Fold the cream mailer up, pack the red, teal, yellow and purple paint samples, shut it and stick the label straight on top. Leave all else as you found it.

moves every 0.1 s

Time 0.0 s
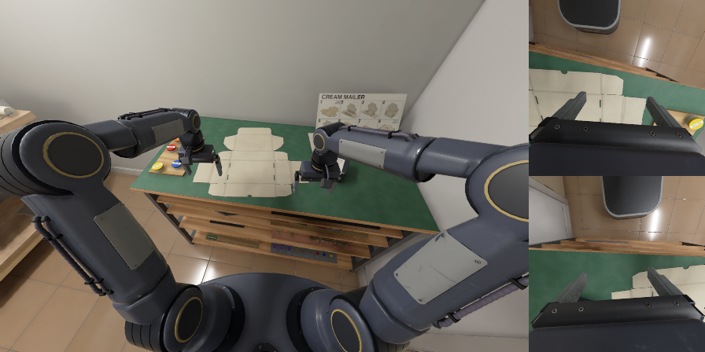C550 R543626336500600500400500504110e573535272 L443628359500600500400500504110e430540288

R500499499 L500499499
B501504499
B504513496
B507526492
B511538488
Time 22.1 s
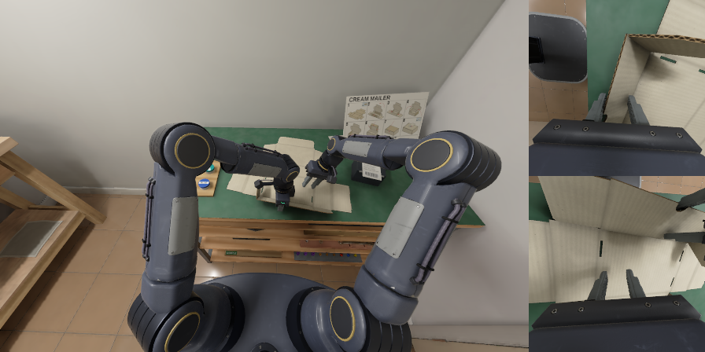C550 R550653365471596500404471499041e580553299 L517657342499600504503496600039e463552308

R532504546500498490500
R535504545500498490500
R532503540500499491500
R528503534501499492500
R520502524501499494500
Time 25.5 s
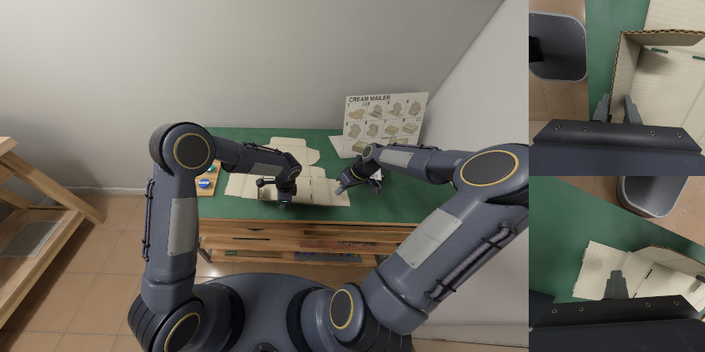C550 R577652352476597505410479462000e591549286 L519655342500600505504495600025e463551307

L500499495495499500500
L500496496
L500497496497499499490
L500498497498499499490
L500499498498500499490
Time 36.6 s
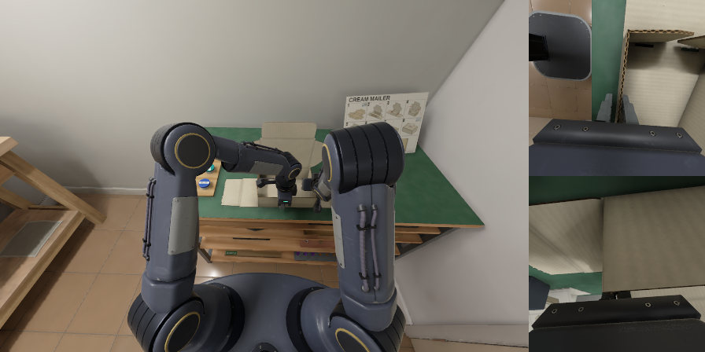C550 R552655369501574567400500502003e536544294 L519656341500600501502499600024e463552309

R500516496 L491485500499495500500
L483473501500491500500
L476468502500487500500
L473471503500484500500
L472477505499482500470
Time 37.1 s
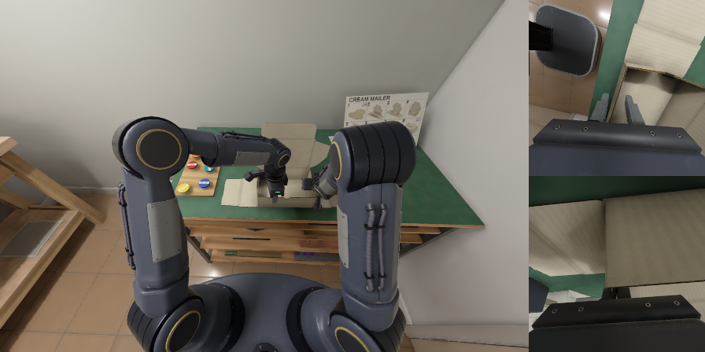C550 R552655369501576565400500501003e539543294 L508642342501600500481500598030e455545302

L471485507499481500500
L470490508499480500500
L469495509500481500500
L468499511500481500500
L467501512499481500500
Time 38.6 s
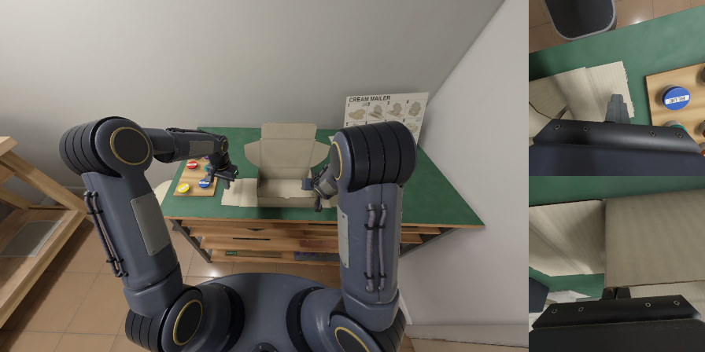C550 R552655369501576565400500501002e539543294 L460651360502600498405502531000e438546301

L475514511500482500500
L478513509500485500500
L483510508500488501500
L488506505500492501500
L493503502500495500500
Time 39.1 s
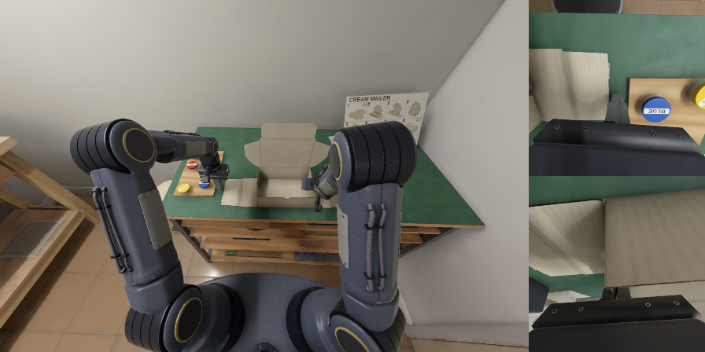C550 R552655369501576565400500501002e539543294 L451657364502600498400502509000e437549305

L497501501
hold
hold
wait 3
L502500500
hold
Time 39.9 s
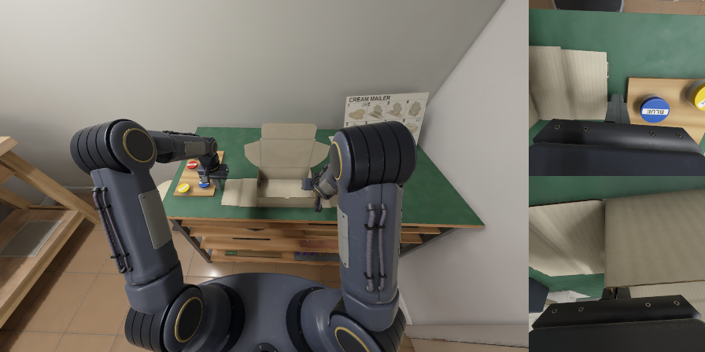C550 R552655369501576565400500502002e539543294 L451657365502600499400502508000e437550305

hold
hold
R501512497 L501505500
R501511497 L502511500
L504512500
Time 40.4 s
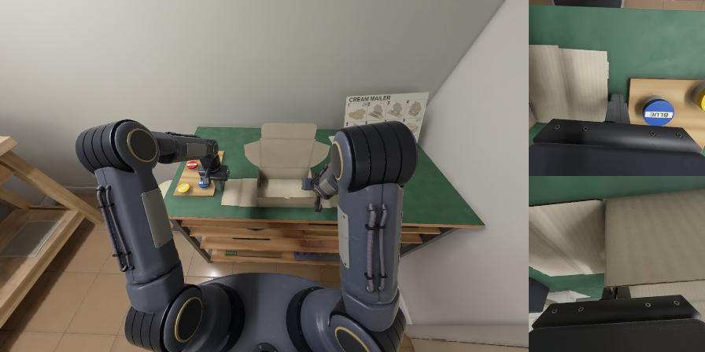C550 R552655369501576565400500501002e540543293 L451660365502600498400502508000e437551306

L505510500
L507506500
L509502499501499500500
L509499499504499499500
L507495499508500497500
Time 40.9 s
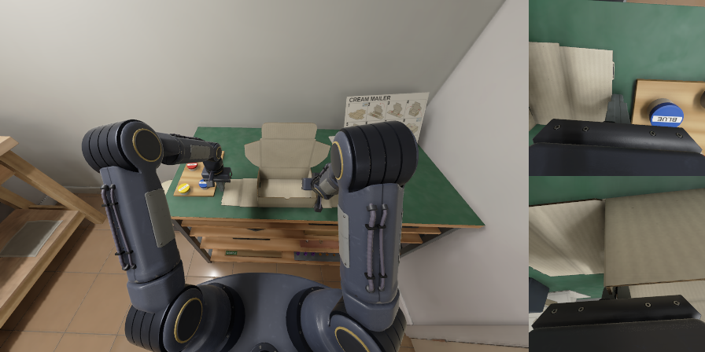C550 R553655369501576565400500502002e540543293 L453662365502600502400502507000e439551307

R500511497 L505491499513500494500
L506488499515499492500
L507488499510497491500
L508489499504494491500
L507491500500493492500
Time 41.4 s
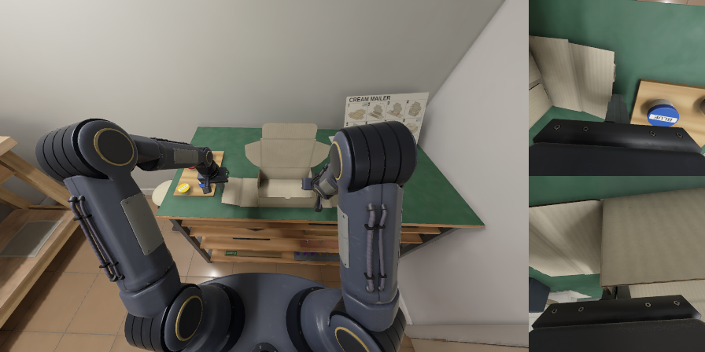C550 R553655369501576565400500502002e540543294 L455657365513597518401513503000e432546299

L508490499499494492540
L511488499498497488540
L516486499498500483540
L519489500498502482540
L522493499498503483540
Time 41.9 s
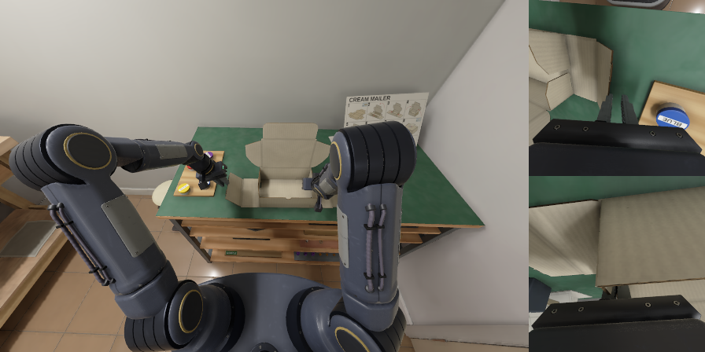C550 R553655369502576565400500503003e539543294 L460651364536592515407537498023e424547297

L522494500499503484540
L520490500500502485530
L523489499500502485500
L529489499500502484500
L533491500501501483500
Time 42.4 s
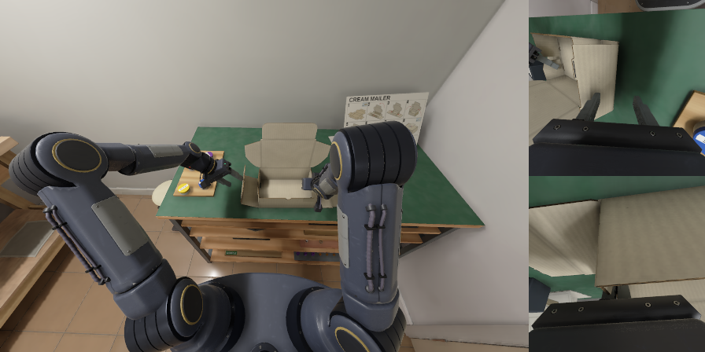C550 R553655369502576565400500502002e539543293 L473646364561578513421562501060e416552298

L535492500501500484500
L533495499500500490500
L531497499500500497500
L530498499500500505500
L530498499500500511500
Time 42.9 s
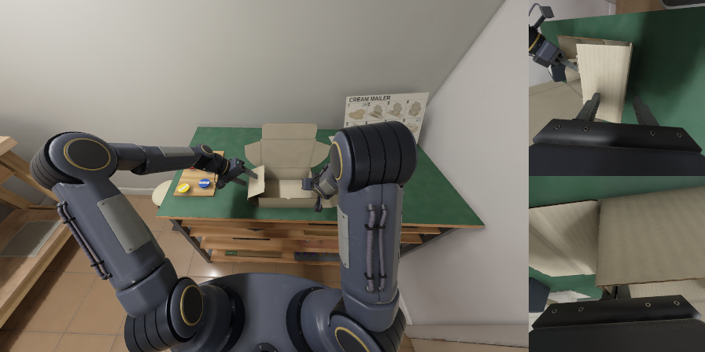C550 R553655369501576565400500502002e540543293 L489644364567573513426567501060e417555302

L529499499500500516500
L524501499500500519496
L518504499501500520500
L512507499501500520491
L506510499500500521500
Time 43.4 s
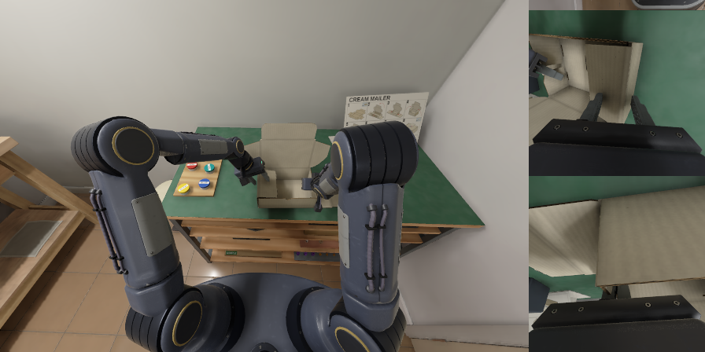C550 R552655369501576565400500502002e539543293 L499646364539591513408539502051e440547302

L502511500500500521492
L500510500500500521500
L499508500501500520494
L497508500504500520500
L496509499507500518494
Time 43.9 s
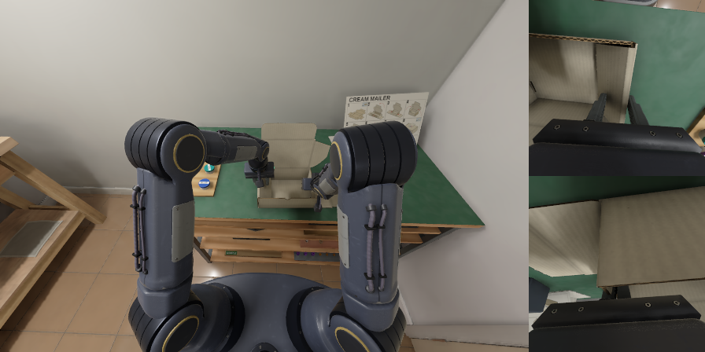C550 R552655369501576565400500502002e539543293 L498650364504598517400504502034e462545301

L494510499511500513500
L493511499515500508500
L493511499517500504500
L494510499517501502500
L493508500515502503500
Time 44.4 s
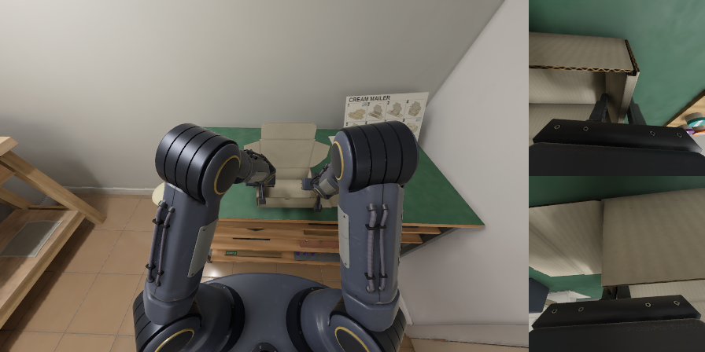C550 R552655369500576565400500501002e539543294 L495654365494589544400492502032e478543291

L493507501512502505500
L494506501507501504467
hold
hold
hold
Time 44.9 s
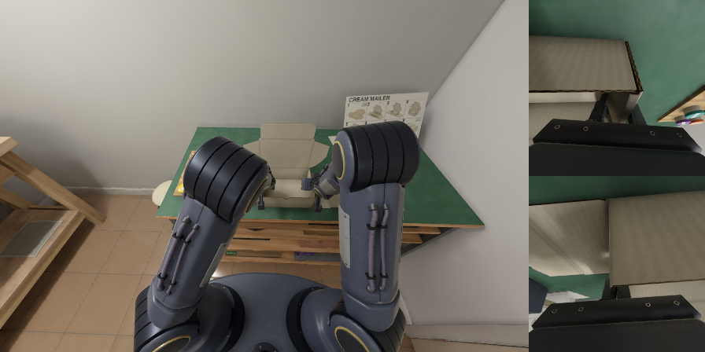C550 R551655369500576565400499500002e540543294 L495654365492584553401489503029e488545285

hold
hold
L500506499499499499500
L502505499499499495500
L502505499499499494500
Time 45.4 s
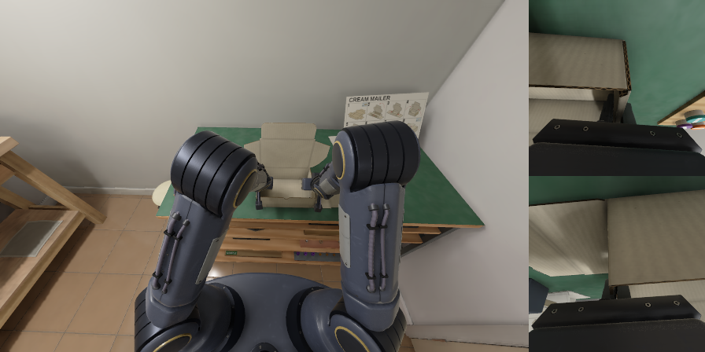C550 R552655369500576565400499501002e540543294 L494654365498585553400497502010e485544287

L501505499499499497500
L501505500
hold
hold
L499510499499499506505
L498514499499499510500
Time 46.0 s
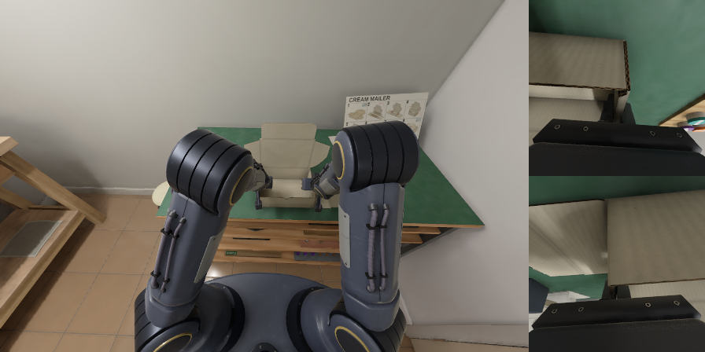C550 R552655369500576565400500501002e540543294 L495654366498585553400496503010e483543287

L498519499499499510505
L498523499499499508505
L498525499499499505505
L498526499498499503510
L498521500498499503508
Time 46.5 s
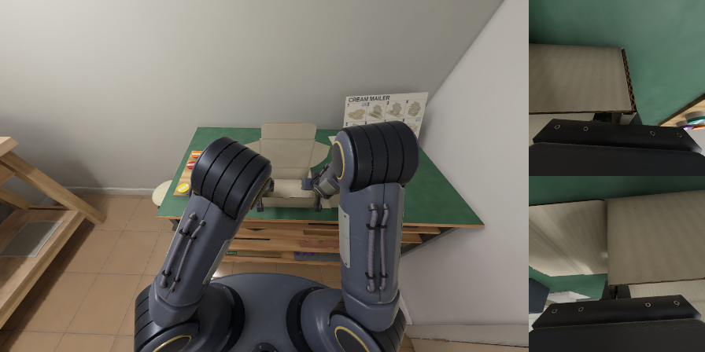C550 R552655369501576564400500501003e540543294 L494658365493585552401490503024e489547288

L498513501500499501500
L501507502501499495500
L503501502502499489500
L501500502502499491500
L500501501
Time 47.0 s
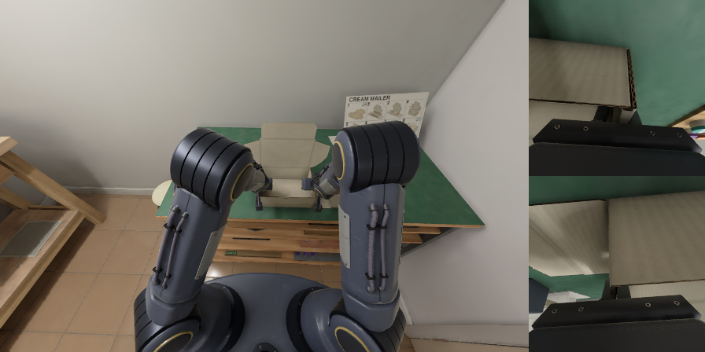C550 R552655369501576565400500501002e540543293 L495657365501586551400500502023e483545290

hold
hold
hold
hold
R500508500498501499500 L500502500501500499477
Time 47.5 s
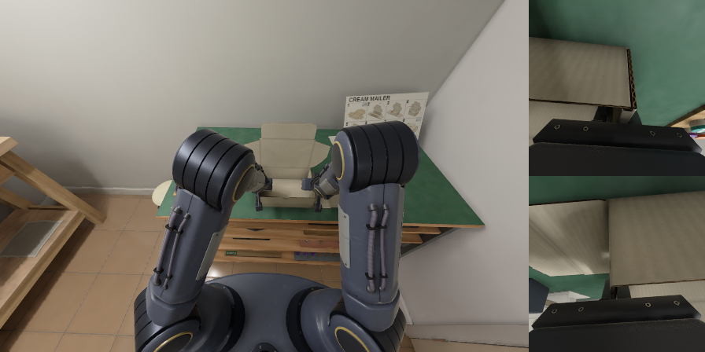C550 R552655369501576565400500501002e540543293 L495657365500586551400499502023e484545289

R500505501500501499540
R499501503502501500540
R497495505505501500540
R493492506505501502540
R489491501501501504527 L499502498
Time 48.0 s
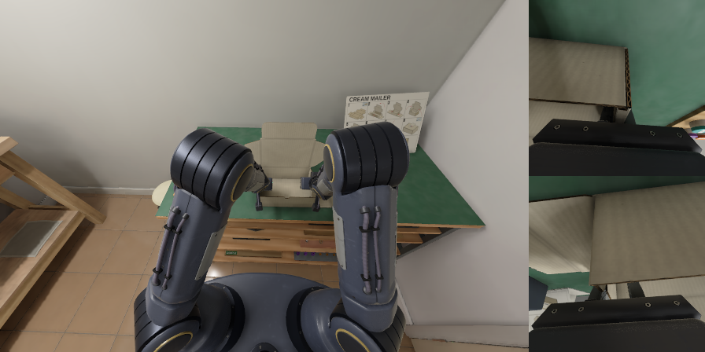C550 R550653370500574568400497503039e536543292 L495657365501586551400500502009e483544289

R484494497496500507500
R480497494492499508500
R479499497490499509500
R478498502489499510500
R481497510490498509500
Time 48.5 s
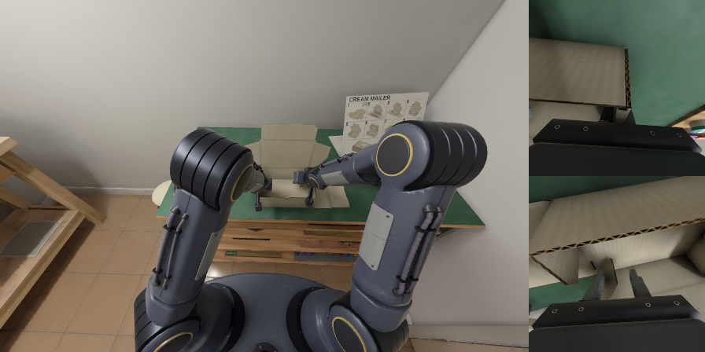C550 R540652370487582555402482504045e556541291 L495657365501586551400500502009e483544289

R483496515491498509500
R487496516494498507500 L500502500500500500500
R490497513497499505500
R494498507499499502500 L500502499
hold
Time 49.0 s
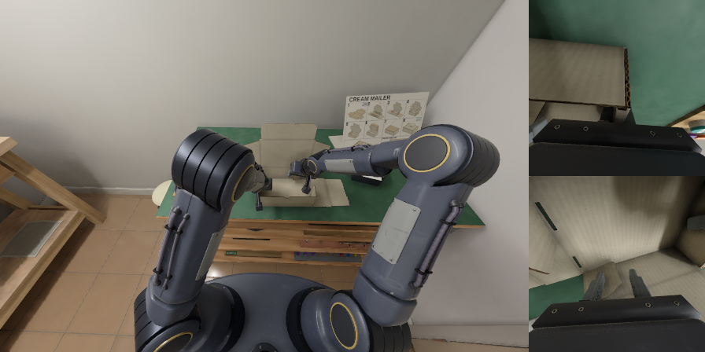C550 R535650376479585548403475503045e572547296 L495657365500586551400500501009e483545288

R502496494498499500500
R506491487496499499500
R512482479494498497500
R518476473492498496460
R527476473491498495460
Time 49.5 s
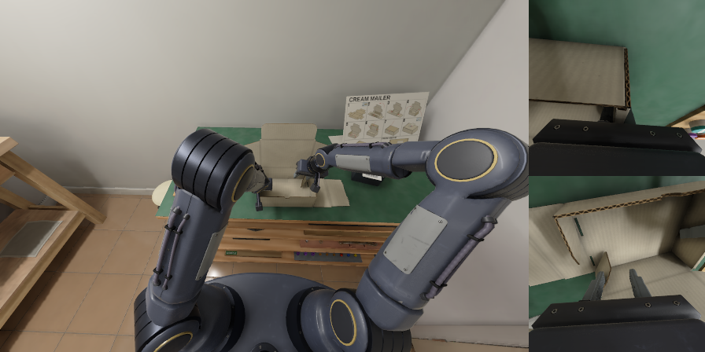C550 R542643367482590539402479503045e577544288 L495657365501586551400500502009e483545289

R535480477490497495460
R542489483490497496500
R547498488490498496471
R549507491490498495500
R547512494490497495500
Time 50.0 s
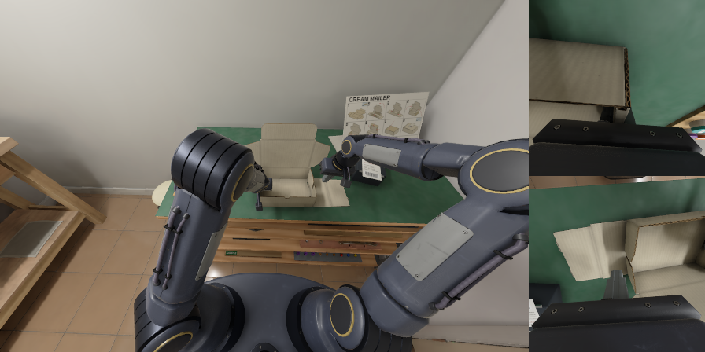C550 R563640360487597523401487502000e585543281 L495657365501586551400500502009e483545289

R546518498490497495500
R546523500490498495500
R543524502491498495500
R540522502492498495500
R534519501493498496500
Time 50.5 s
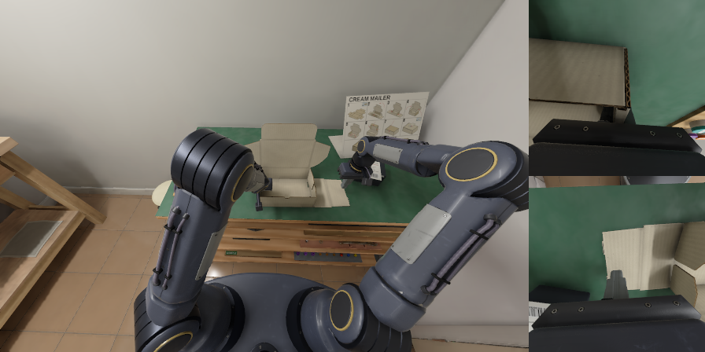C550 R588652361496600504400496499000e590552290 L495657365501586551400500502009e483544289

R527515500494499497500
R518510500496499498500
R511506500498499498500
R504502500
hold
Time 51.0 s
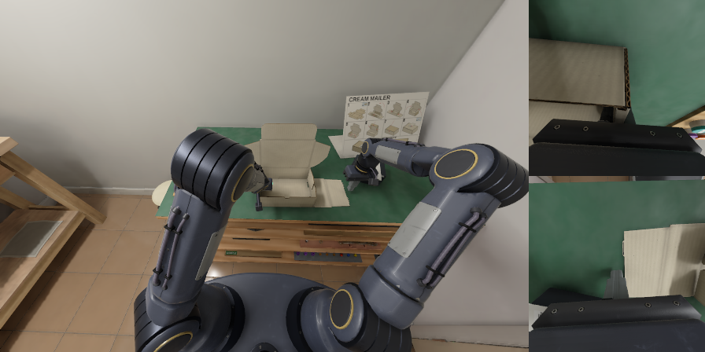C550 R596657361498600499400498497000e592557295 L495657365501586551400500502009e483544289

hold
R499499499
hold
R500504501
R499510503500499500500
R498512504
R496511504500499500500
